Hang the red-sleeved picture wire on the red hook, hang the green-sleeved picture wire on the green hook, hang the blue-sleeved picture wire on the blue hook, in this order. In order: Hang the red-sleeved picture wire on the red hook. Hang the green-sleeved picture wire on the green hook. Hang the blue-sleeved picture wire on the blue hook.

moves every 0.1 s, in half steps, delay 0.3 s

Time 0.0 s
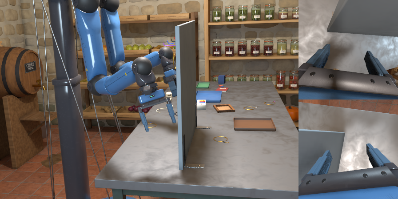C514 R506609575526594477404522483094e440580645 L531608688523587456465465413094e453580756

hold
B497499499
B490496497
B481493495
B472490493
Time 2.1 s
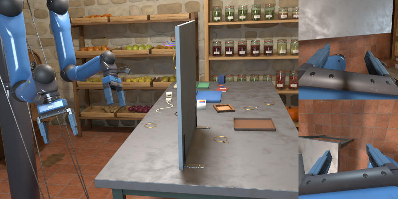C514 R417609552523594474403523495094e362580630 L456608661518587454455466418094e389580738

L510492505498496498460
L517478507495492492460
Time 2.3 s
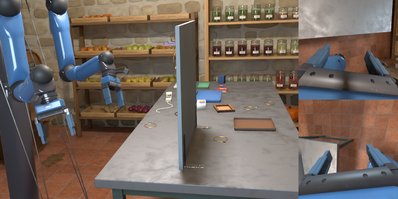C514 R416609552523594474403523495094e361580630 L456608661518587454455466418094e387580738

L533456513493486487500
L552438520490480481500
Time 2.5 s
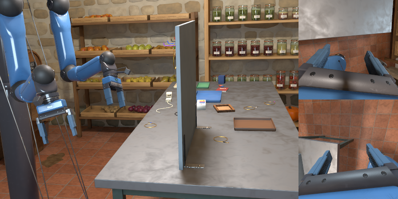C514 R417609552523594474403522495094e361580630 L457608661518587454455465418094e387580738

L566428524486476477460
L575424528484474475460
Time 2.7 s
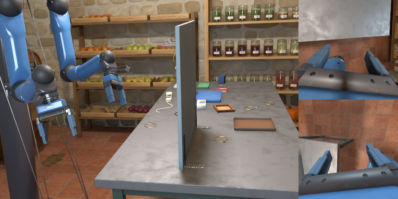C514 R417609552523594474403522495094e361580630 L459605662523585453457465417087e387580738

L577420530486472475500
L573418530486472473500
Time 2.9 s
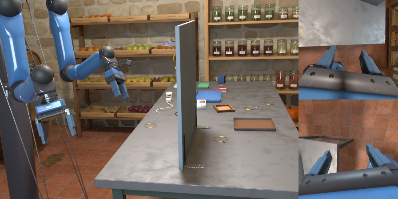C514 R417609552523594474403523495094e361580630 L465597664533581451461465415059e387580738

L571418530486474473500
L571418530486474473500
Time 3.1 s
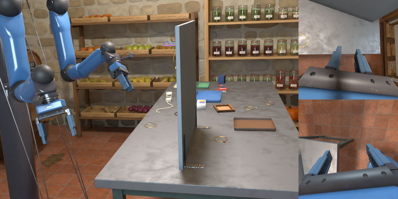C514 R417609552523594474403522495094e361580630 L472591667542576450465463414037e388580738

L571416530484472473500
L573416532484472473500
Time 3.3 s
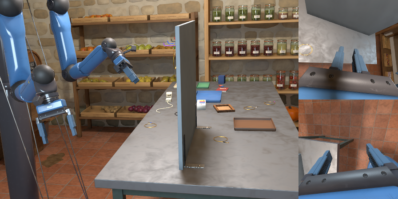C514 R417609552523594474403522495094e361580630 L482580671557566452472461412026e389580738

L573418534486472475500
L569418534486472475500
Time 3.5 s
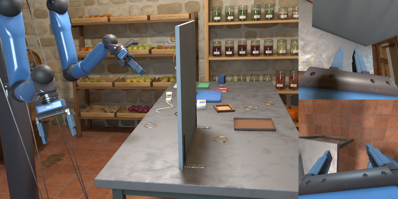C514 R417609552523594474403523495094e361580630 L490571674568557455477458412026e392580737

L563424531486474475500
L554432525488478479500
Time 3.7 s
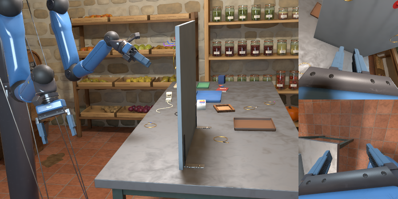C514 R417609552523594474403522495094e361580630 L498562678578548459482455413026e394579735

L540450519491484485500
L525470514495490490500
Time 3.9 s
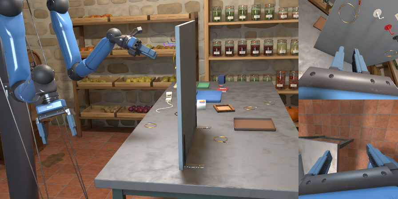C514 R417609552523594474403522495094e361580630 L506553681586538465487451414026e398578733

L511486507497494494500
L502494502
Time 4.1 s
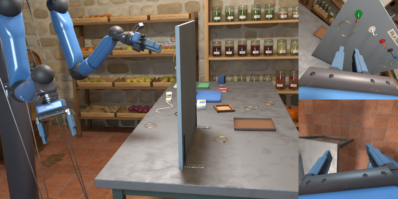C514 R417609552523594474403522495094e361580630 L511546684590530470489448415026e402577732

hold
hold
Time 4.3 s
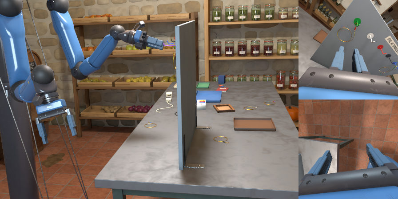C514 R417609552523594474403522495094e361580630 L514543685592527473491447416026e404576731

L512498497
L525496492502500500500
L547492484
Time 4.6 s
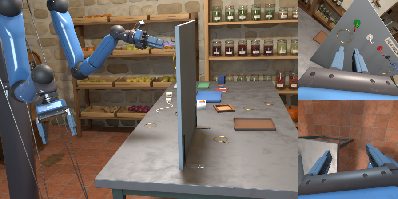C514 R417609552523594474403522495094e361580630 L514543685592527473491447416026e404576731

L565488480502500500500
L571488480
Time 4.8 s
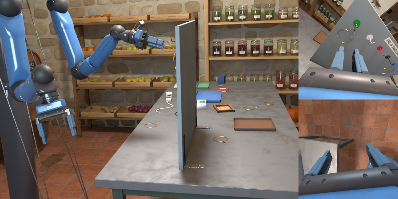C514 R417609552523594474403522495094e361580630 L514543685593527473491447416026e405576730

L569492482
L559496489
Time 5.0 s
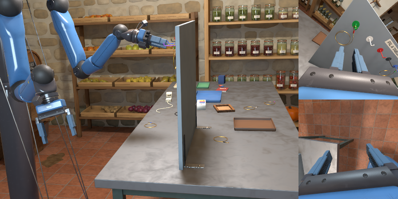C514 R417609552523594474403523495094e361580630 L519542683593527473491448415026e409575728

L546498496
L532498497
